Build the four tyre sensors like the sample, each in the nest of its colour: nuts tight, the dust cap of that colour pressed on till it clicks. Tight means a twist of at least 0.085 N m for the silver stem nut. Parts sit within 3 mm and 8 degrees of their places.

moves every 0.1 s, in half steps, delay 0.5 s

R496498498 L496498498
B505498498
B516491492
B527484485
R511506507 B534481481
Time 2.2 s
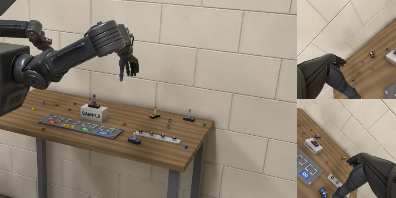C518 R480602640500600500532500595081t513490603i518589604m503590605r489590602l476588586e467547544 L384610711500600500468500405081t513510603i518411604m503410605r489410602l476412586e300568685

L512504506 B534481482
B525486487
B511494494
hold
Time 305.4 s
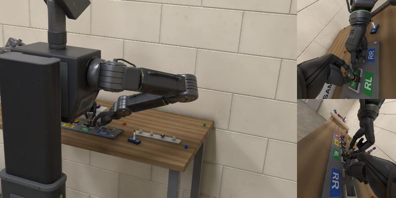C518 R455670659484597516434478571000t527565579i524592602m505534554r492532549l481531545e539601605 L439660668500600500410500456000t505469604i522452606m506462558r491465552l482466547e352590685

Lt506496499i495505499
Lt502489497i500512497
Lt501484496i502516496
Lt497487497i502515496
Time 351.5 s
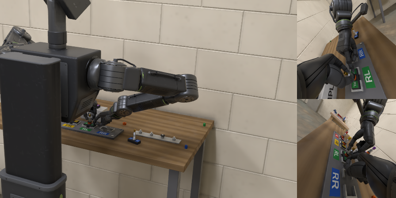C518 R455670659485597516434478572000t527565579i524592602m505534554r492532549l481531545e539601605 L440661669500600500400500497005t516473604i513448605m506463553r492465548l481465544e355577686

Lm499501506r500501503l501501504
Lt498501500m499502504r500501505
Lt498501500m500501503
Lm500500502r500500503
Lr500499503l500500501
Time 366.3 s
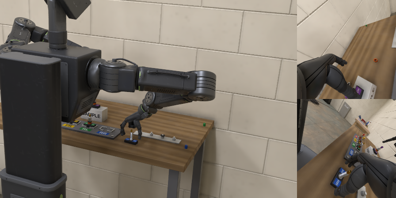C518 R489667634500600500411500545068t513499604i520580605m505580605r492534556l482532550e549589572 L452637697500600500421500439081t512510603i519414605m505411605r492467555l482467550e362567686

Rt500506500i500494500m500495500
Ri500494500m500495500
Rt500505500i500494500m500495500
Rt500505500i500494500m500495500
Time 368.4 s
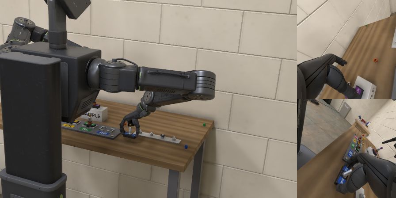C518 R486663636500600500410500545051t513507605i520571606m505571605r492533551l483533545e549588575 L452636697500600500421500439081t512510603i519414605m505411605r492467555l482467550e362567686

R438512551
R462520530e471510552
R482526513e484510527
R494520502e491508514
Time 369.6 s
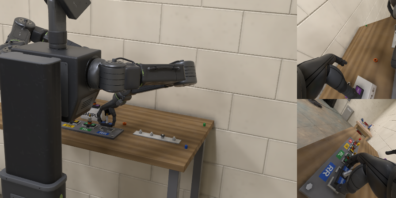C518 R460662660500600500407500538051t513507604i520570605m505571605r491534548l482534543e537589612 L452637697500600500421500439081t512510603i519414605m505411605r492467555l482467550e362567686

R501510502486502517500
R502510499488502516500
R500508500491502514500
R500508497494502508500
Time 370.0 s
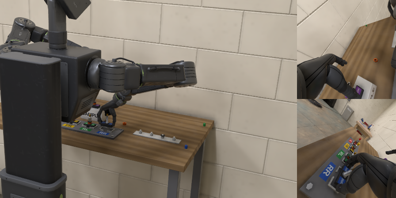C518 R460663660499600499407500538051t513507604i520570605m505571605r491534548l482534543e537590612 L452637697500600500421500439081t512510603i519414605m505411605r492467555l482467550e362567686

R500510497
R503508497
R505506496
R502504499498500491500
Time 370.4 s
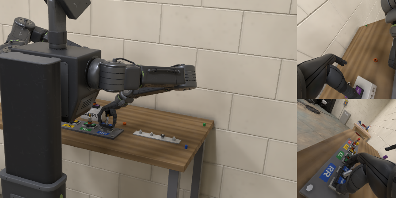C518 R460664660490599492408494539051t513507604i520570605m505571605r491534548l482534543e538594611 L452637697500600500421500439081t512510603i519414605m505411605r492467555l482467550e362567686

R499504498495498485500
R497502503495498485500
R500500506e487484525
R500500503505500493500e493484514
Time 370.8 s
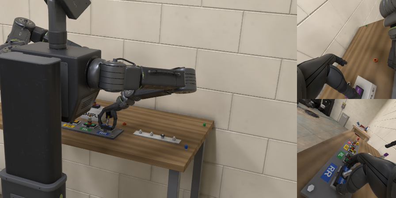C518 R460666660487599490409493540051t513507604i520570605m505571605r491534548l482534543e538596610 L452637697500600500421500439081t512510603i519414605m505411605r492467555l482467550e362567686

R499500498513500491500
R496502495519500491500
R496502495522500492500
R496502495
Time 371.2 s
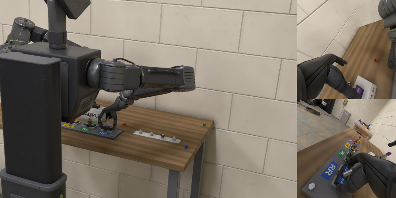C518 R461666660494599487408499539051t513507604i520571605m505571605r491534548l482534543e536594613 L452637697500600500421500439081t512510603i519414605m505411605r492467555l482467550e362567686

R496500495
R496500495
R497500497502500499500
hold
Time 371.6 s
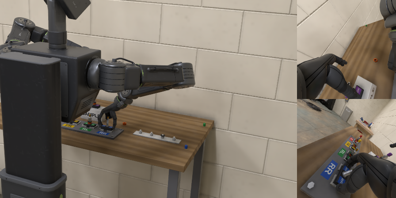C518 R461667660498600494408501539051t513507604i521571605m506571605r491534548l482534543e536591614 L452636697500600500421500439081t512510603i519414605m505411605r492467555l482467550e362567686

hold
hold
Rt501512500i499494500m499495500r500501499l500501500
Rt500504500i500498500m500498500r500501500
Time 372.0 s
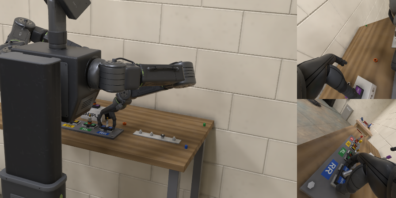C518 R460667660500600499408500539051t513507604i521571605m506571605r491534548l482534543e536591614 L452637697500600500421500439081t512510603i519414605m505411605r492467555l482467550e362567686

Rt500499500i500501500m500501500r500499500l500499500
Rt500499500i500501500r500499500l500499500
Rt500499500i500502500m500502500
Rt500498500i500503500m500503500
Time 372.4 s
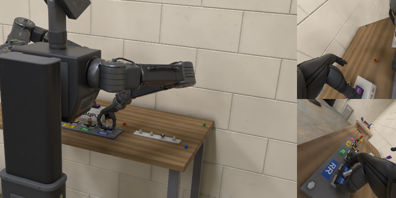C518 R460667660500600500408500539051t513507604i521571605m505571605r491535548l482534543e536591614 L452636697500600500421500439081t512510603i519414605m505411605r492467555l482467550e362567686

Rt500496500i500505500m500505500r500500501l501500501
Rt500497500m500503500r500500503l501500503
Rr500500506
Ri499500500l500499504
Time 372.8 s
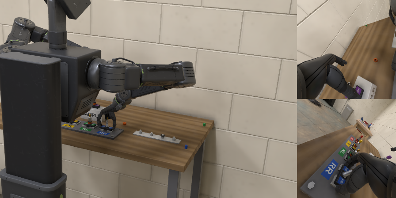C518 R460667660500600500408500539055t513505604i521572605m505573605r491534548l482533543e536591614 L452637697500600500421500439081t512510603i519414605m505411605r492467555l482467550e362567686

R500496497
R500482497r500500502l500500503
R497466497r500500502
R497450497t500501500
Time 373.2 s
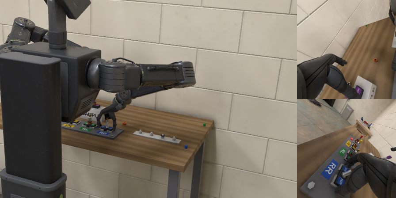C518 R460667660500600500408500539063t513502604i521577605m505576605r492534551l482533546e536591614 L452637697500600500421500439081t512510603i519414605m505411605r492467555l482467550e362567686

R499440498t500504500i500497500m500497500e506464495
R500434497500504500500t500509500i500491500m500492500
R503430497500508500500t500513500i500488500m500488500 L500498497t500498501i501501500m500503500
R520418493500518500500t500512500i500488500m500488500 L513498491t500492501i501507500m500508500
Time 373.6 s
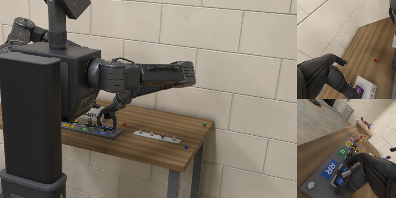C518 R460666660500600499408500539063t513501604i520577605m505576605r492534554l482533549e536590614 L452637697500600500421500439081t512510603i519414605m505411605r492467555l482467550e362567686

R542410490500530500500t500504500i500499500m500498500 L529498485t500489501i500509500m500511500
R572414482500540500500t500508499i500497500m500497499r500500498l500500499 L556500473t500488501i500507499m500511500
R598426479500546500500t500502500i500497500m500497500r500500501l500500501e541468388 L578506464i500508499m500512500e586502508
R618444474500548500500i500497500m500497500r500500501e537482375 L595518457i500510500m500512500
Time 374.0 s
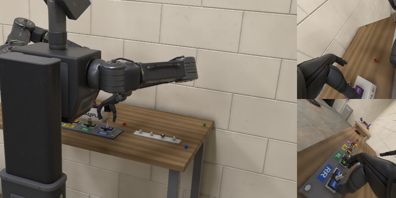C518 R460655660500600500409500541047t513509604i520569605m505569605r492534555l482533550e538583611 L452637697500600500421500439081t512510603i520415606m505411605r492467555l482467550e361567686

R630462472500550500500t500506499i500495499m500495499r500500499l501500499e531496367 L601534455t500497498i500511500m500512500
R634482471500550500500t500501500i500499500m500499500r500500499l501500500 L592560460t500493499i500510500m500511500
R635496470499550498500t500499500r501500500 L576582466t500490500i500505500m500505500
R634512471499548498500r500500501l500500501 L553594475t500489500i500504500m500504500
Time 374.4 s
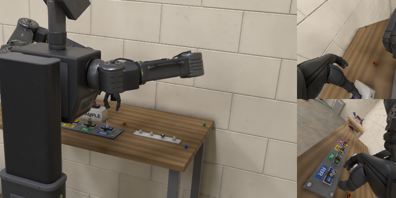C518 R468642659500600500417500555035t513517604i520564605m505564605r492534555l482533549e542578603 L457637695500600500421500439062t512498606i520424606m505423605r492467555l482467550e366567686

R631526471499548498500 L532594482t500497500i500503499m500503499
R625546474499550498500 L515578490t501490498i499507498m500507498r499499498l500500499e531558497
R618564474499550498500 L505558493t500497500i500501500m501500500r499500500l500500501e519538497
R598582479499548498500 L499534498t500494499i500502500m500502500l501500500
